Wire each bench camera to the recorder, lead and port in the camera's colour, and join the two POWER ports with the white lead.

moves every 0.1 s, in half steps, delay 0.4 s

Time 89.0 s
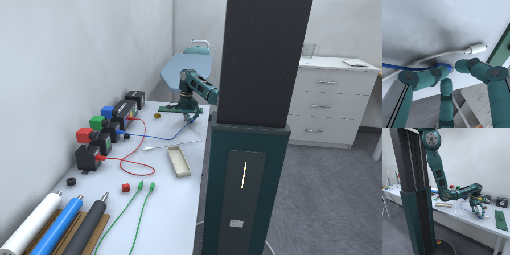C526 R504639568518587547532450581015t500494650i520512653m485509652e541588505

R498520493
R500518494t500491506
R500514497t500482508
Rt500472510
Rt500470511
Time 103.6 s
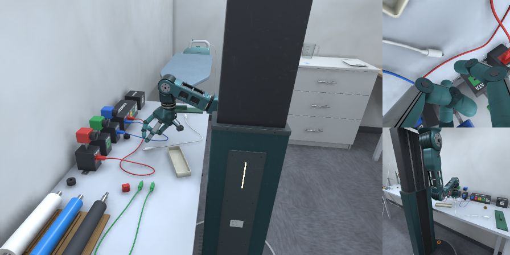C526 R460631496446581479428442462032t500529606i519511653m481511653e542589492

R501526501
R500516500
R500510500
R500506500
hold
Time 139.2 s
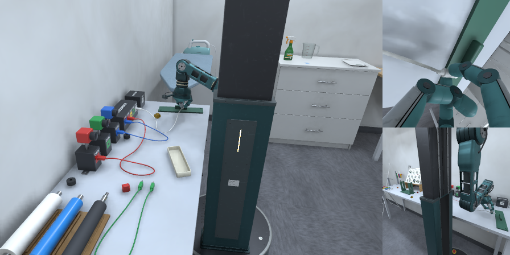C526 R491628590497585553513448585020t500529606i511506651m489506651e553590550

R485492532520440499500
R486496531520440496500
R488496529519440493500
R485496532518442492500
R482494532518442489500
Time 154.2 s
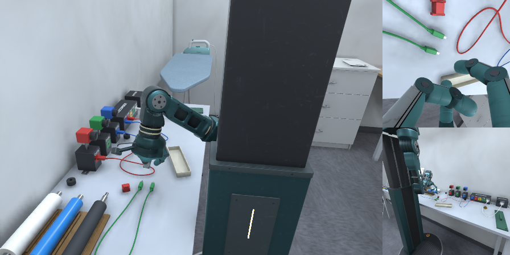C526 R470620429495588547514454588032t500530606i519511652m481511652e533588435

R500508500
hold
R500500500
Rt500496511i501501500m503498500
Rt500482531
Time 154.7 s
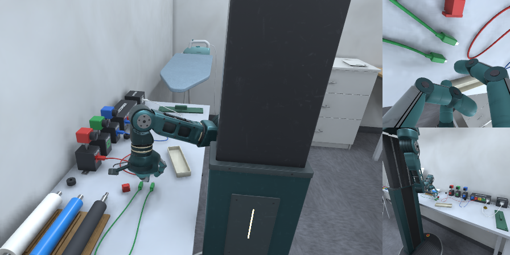C526 R470630430505586550509450586032t500529607i519511652m481511652e530588435

Rt500474535
Rt500473529
Rt500480517
hold
hold
Rt500499501
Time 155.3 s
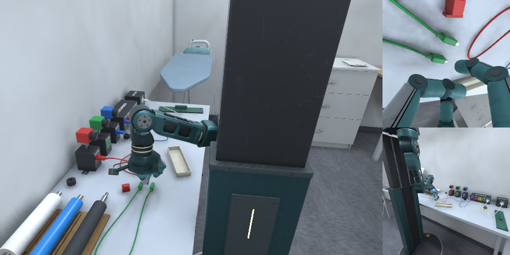C526 R470630430505587550509450586018t500510638i520512652m484509652e530588435

hold
hold
hold
R490512505
R482524508
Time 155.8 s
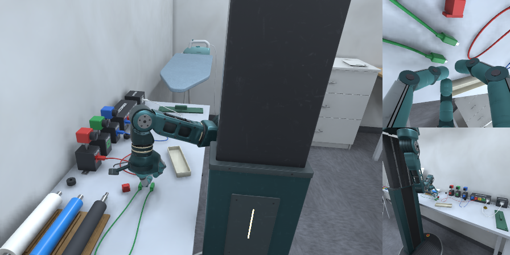C526 R470630430505587550509450586014t500495651i520512652m484509652e530588435

R482530508
R490528505499498499500
R496520502
R500514500500500500500
R501510499
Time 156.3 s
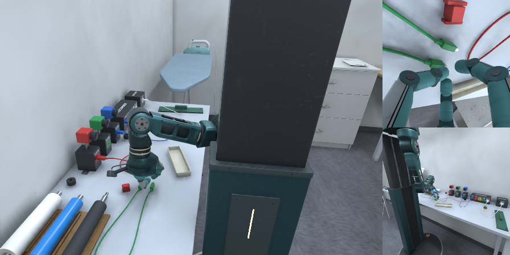C526 R468634431505587550509450586014t500495651i520512652m484509652e529588435

R504510498
R506506500
R510502501
R513502501m500500501
R514504499
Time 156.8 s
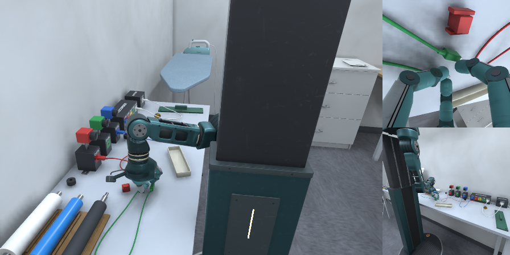C526 R467638431505587550509450586014t500495651i520512652m484509652e529588435

R514504499m499500502
R514504499m499500502
R511502499
R511502499m501499500
R513500498t500499500m502499499
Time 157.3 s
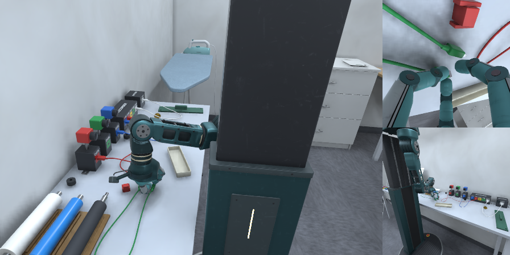C526 R470638431505587550509450586014t500495651i520512652m484509653e532588435

R514500499t500498501m504498497
R514498499t500497501
R511498499t500499500m500500499
R507500498t500501500
R503500500m498501501
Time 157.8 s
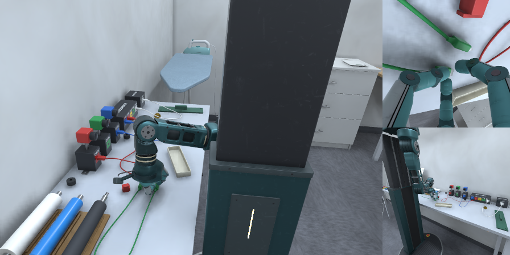C526 R473639431505587550509450586014t500495650i520512652m485509653e534589436

Rt500501500
hold
hold
R503500500500494500500
R504502498500490500500
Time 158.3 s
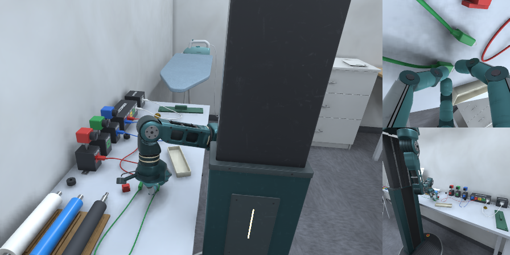C526 R475638431505587550509450586013t500496651i520512652m485509652e536589436

R504510496
R501516496
R500518494
R500518494t500494503
R501514496t500488506
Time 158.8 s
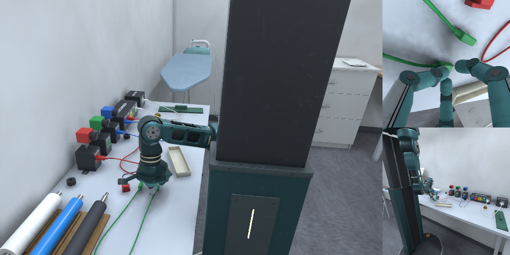C526 R475639430503587550505450587013t500496650i520512652m485509652e537589436

Rt500479510
Rt500470514
Rt500464515
Rt500484509i494496500m501499500
Rt500516484
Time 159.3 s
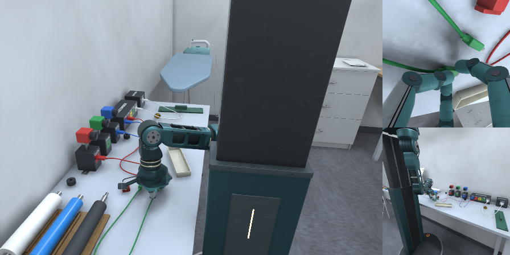C526 R475641429503586550505450586013t500503645i520512652m485509652e537589436

Rt500529467
Rm501499500
Ri497498500m503499500
Ri495497499m504497499
Ri494496498m506497498
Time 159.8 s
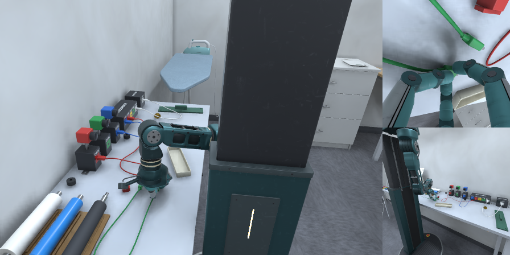C526 R475642429503587550505450586017t500515634i516509653m485509653e537589436

Ri492496497m507496497
Ri492495496m507496496
Ri491495495m508495495
hold
hold
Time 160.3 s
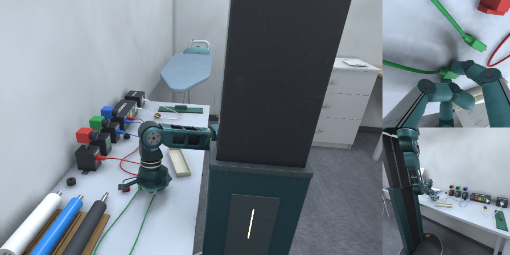C526 R475642429503587550505450586026t500529614i515509653m485509653e537589436

Rt500500497i495497500m505497500
Rt500500494i481489488m519489488
Rt500500494
Rt500500495m519489488
hold
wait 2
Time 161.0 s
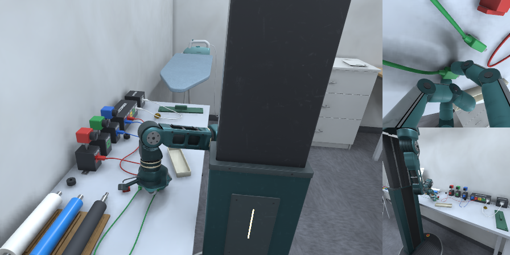C526 R475642429503587550505450586025t500530610i514508653m486508653e537589436

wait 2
R499472507
R497442516
R495418533499498504500
R493410550499496510500
R493412568498488523500
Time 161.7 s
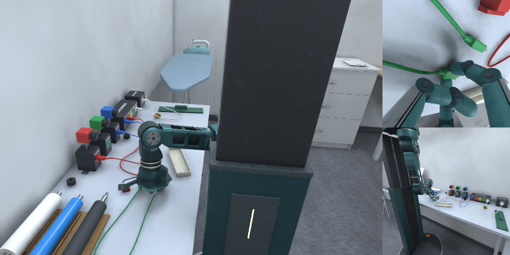C526 R475641430503587550505450586024t500530606i514508652m486508652e537589436

R492422581502482534500
R492430590506478538500
R490434593513476536500
R485440591522470530500
R481448590527466524500
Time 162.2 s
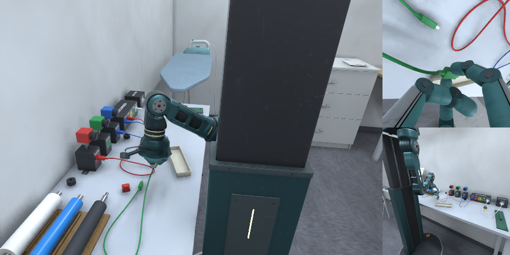C526 R473619443486587548505452588024t500529606i514508652m486508652e541590439

R478458585532464518500
R476466581535462512500
R479472572537462506500
R482474565536464505500
R486480555530472503500
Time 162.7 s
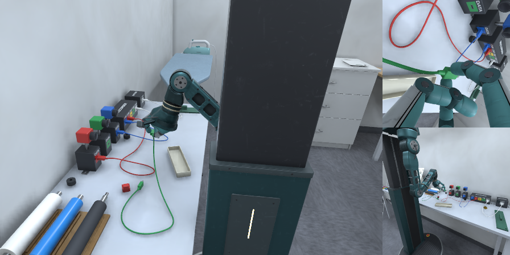C526 R468604466453570553496438579024t500530606i514508652m486508652e549590440

R488486540524478500500
R493492523
hold
hold
hold
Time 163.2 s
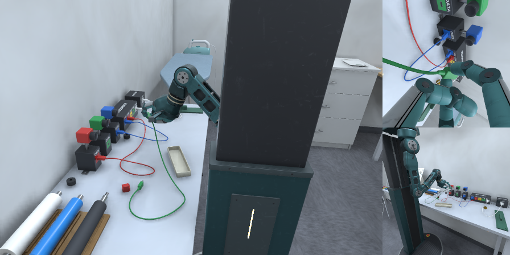C526 R464598482435554554480420556024t500530606i514508652m486508652e548590440

B501500500
B507500500
B518500500
B532500500
B545500500
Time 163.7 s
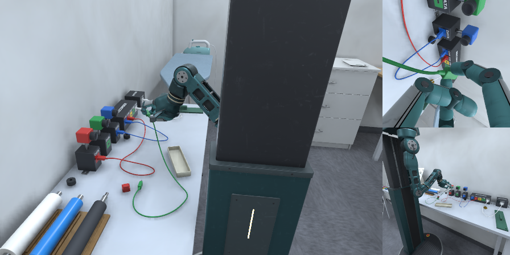C526 R463598483435553554479418554024t500530606i514508652m486508652e548590440

B556500500
B563500499
B567500499
B567500499
B565500500
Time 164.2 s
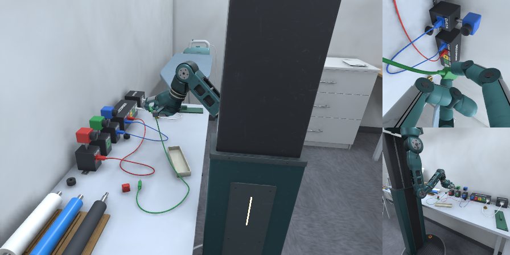C526 R465598500435553554479418554024t500530606i514508652m486508652e549590457

B560500500
B552500500
B541500500
B528500500
B514500500
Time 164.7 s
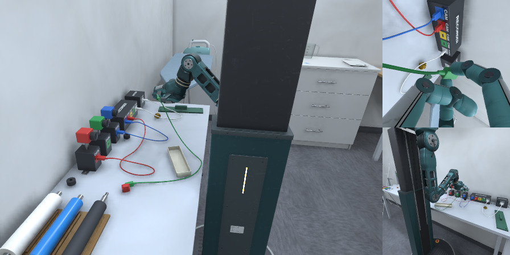C526 R468598534435553554479419554024t500530606i514508652m486508652e553590490

hold
hold
hold
hold
hold
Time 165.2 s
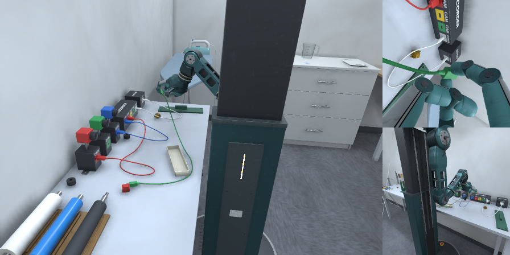C526 R470598547435553554479419554024t500530606i514508652m486508652e554590503

hold
hold
hold
hold
hold
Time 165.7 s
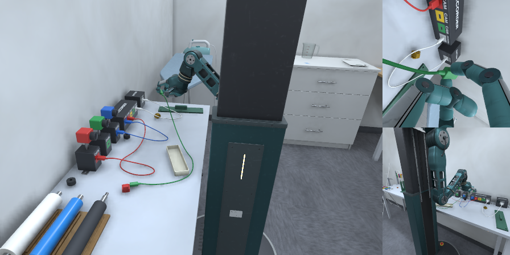C526 R470598546435553554479419554024t500530606i514508652m486508652e554590503

R485488484502496504500
R465472464502492510500
R446460444504488514500
R437454436501484514500
R433450427497482516500
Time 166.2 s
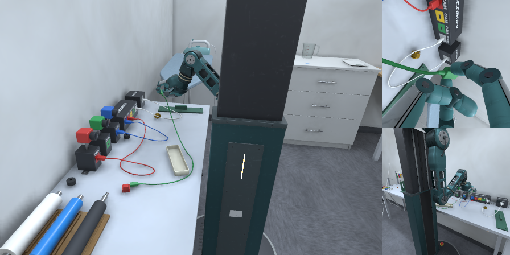C526 R469597545434552554479418553024t500529606i514508652m486508652e554590503

R435448423494480516500
R439448419494478516500
R444446415494478513500
R450446412497478516500
R454444411497476519500
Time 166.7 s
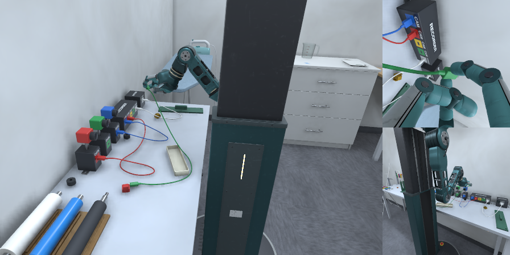C526 R453585528421543544483416551024t500530606i514508652m486508652e544589504

R461442409497476516500
R466438408496476510500
R472436408498476511500
R472436411500476518500
R473428419500478524500
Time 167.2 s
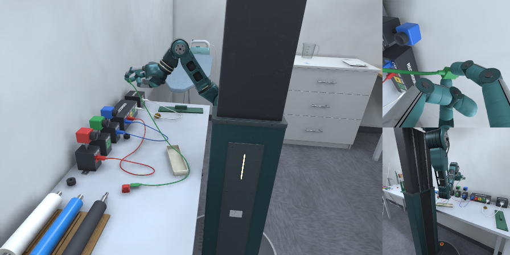C526 R440571505409533526484416551024t500530606i514508652m486508652e533587502

R472416432500480527500
R472402453501484525500
R470396476507490522500
R466398508511496526500
R468406536516500530500
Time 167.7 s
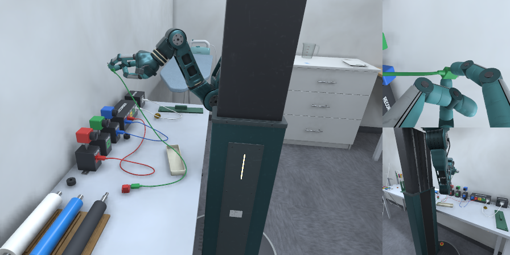C526 R432552483402517508489413549024t500530606i514508652m486508652e521583495

R474432571524504527500
R481456596531510519500
R489482611533512511500
R495494608532514507500
R499500588526512501500
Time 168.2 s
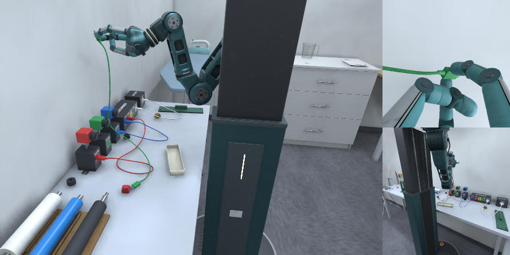C526 R424528487400494505507408537024t500530606i514508652m486508652e508576495

R502502564520510499500
R503500535511506499500
hold
hold
hold
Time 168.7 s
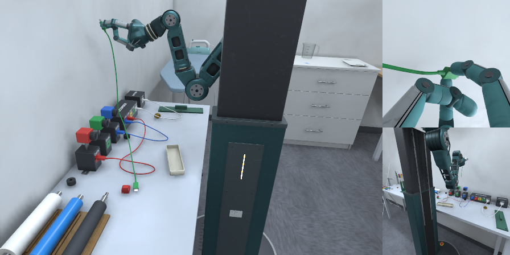C526 R423525510401487511514402514024t500530606i514508652m486508652e508576504

hold
hold
hold
R506514527501500493500
R512530553503500484500
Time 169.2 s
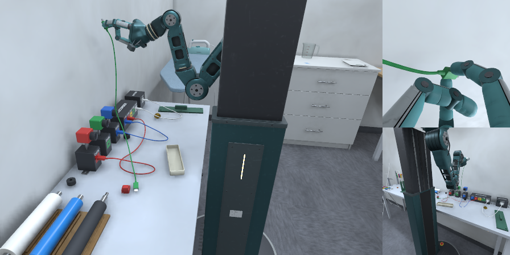C526 R423525513402487513514402510024t500530606i514508652m486508652e508576506

R522544581508498485500
R528552592512498489500
R538556598516502491500
R544554595520504486500
R549554589522506482500
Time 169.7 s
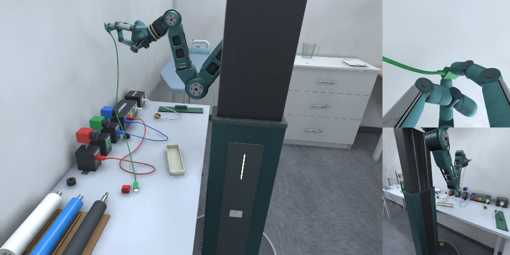C526 R426531521401494512507401508024t500530606i514508652m486508652e510577511

R550554588523508477500
R553556588526512477500
R553556588527514479500
R549556589524516476500
R543556590519518469500
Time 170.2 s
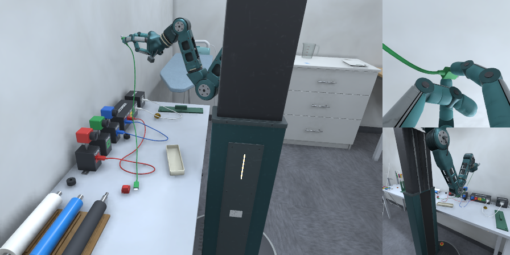C526 R437545545401505514494401491024t500529606i514508652m486508652e522582520

R540564584515518465500
R534576573508518464500
R526592555498514463500
R518602534488510465500
R509610514483506468500
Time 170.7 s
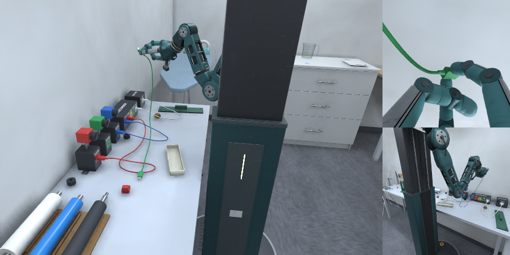C526 R449561568407524529468409474024t500530606i514508652m486508652e528583523

R504614498478502470500
R501616493477500469500
R500614492477500469500
R495614493475500467500
R487610496473500468500
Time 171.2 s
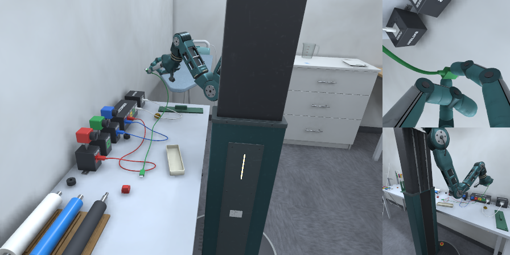C526 R454588576421552531441420486024t500530606i514508652m486508652e530584523

R470590500473500468500
R459568504474500469500
R462544504480500474500
R472526502488500481500
R486512501
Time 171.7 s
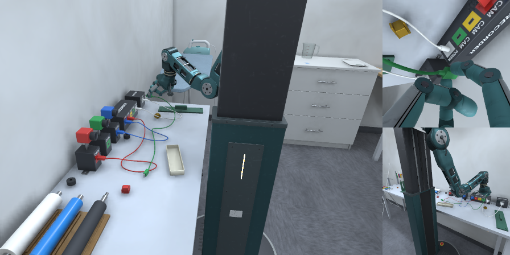C526 R452616575439578516421438502024t500530606i514508652m486508652e523580527

hold
R503500500500500500500
hold
hold
R494512492
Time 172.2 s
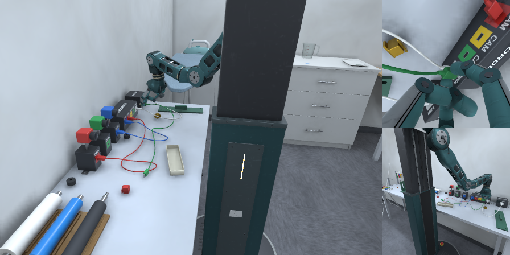C526 R445623575451587508414450507024t500530606i514508652m486508652e512572533

R489524485500502503500
R484536475
R483538474502504504500
R480532480
R480522490
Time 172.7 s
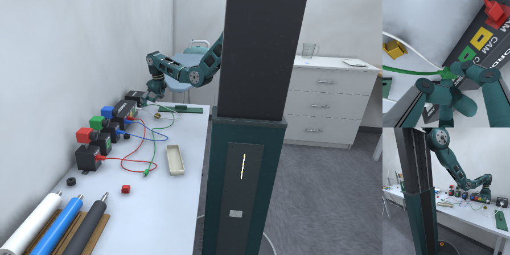C526 R445626574450586508414450507024t500530606i514508652m486508652e512573532

R481510497
R487504499
R487500502
R490498502
R493500505
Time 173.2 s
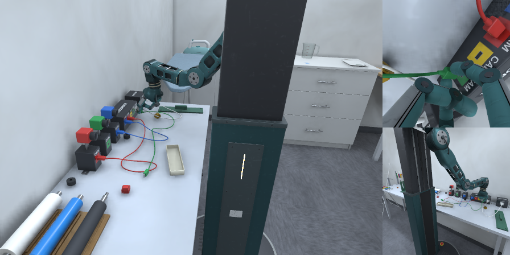C526 R440632570449585510415448509024t500530606i514508652m486508652e511573530

R495500506
R493500505
R492500500
R489500501
R486500501500500503500
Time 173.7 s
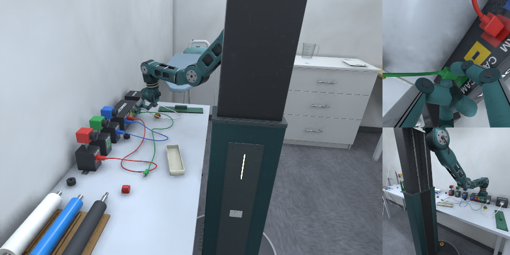C526 R438633570449585509415448509024t500530606i514508652m486508652e508571531

R486500501502500504500
R486502501500500506500
R486502501500500506500
R485502502
R483498501501500496500
